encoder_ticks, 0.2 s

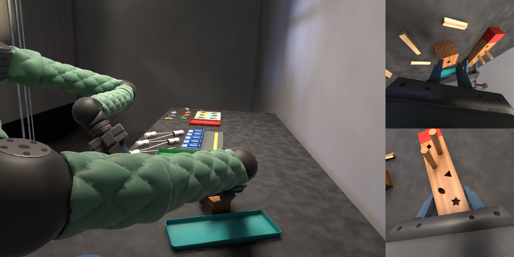R joints 78 37 -94 86 -61 57 -69, 830 -49 25, -16 65 -75, 97 24 1, 66. L joints 71 41 -91 140 -150 82 28, 570 15 97, 60 -26 -76, 79 36 50, 32. Torso joints 694. Camera 675 -818 437, 11 96 -25, 99 -10 4
2933,2467,982,3030,1359,2694,1260,66,2854,2514,1012,3644,343,2983,2361,32,694

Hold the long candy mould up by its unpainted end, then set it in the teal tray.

2907,2521,989,3112,1352,2566,1351,65,2783,2535,1063,3671,363,2930,2497,32,693
